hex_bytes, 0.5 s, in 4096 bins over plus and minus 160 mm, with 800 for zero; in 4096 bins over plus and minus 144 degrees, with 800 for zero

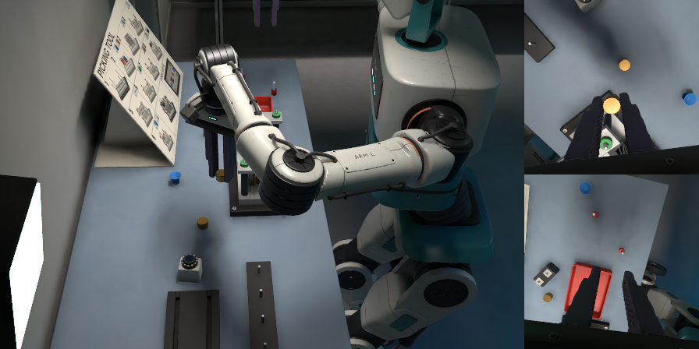R 20 752 1481, 0 100 0, 99 0 12, 32. L -71 839 977, 0 100 0, -89 0 45, 24. Base. Camera 981, 1 65 76, 100 -2 0

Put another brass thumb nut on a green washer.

800800800800800800C0D4F871368B8007FD686FFF800800800
